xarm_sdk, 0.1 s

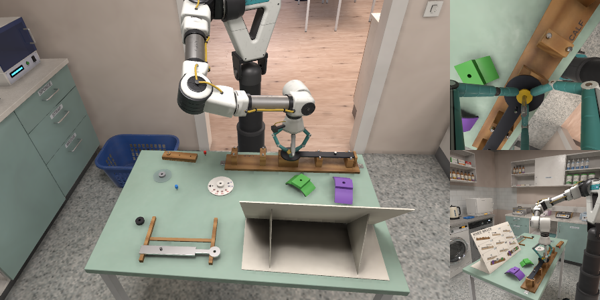R 360 16 40, -1 0 -100, -90 44 1, 25, tips 0 -20 166, 16 9 167, -17 9 167. Base. Camera 1171 -495 877, -74 22 -64, 34 94 -7
arm.set_servo_cartesian([359.6, 16.4, 40.0, 179.6, 0.0, -115.8])
arm.set_gripper_position(123)
arm.move_thumb(0.0, -19.7, 166.5)
arm.move_index(15.8, 9.3, 167.0)
arm.move_middle(-16.6, 9.4, 166.9)
base.move(0.0, 0.0, 0.0)

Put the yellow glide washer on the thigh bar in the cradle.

arm.set_gripper_position(117)
arm.move_index(15.8, 9.3, 167.1)
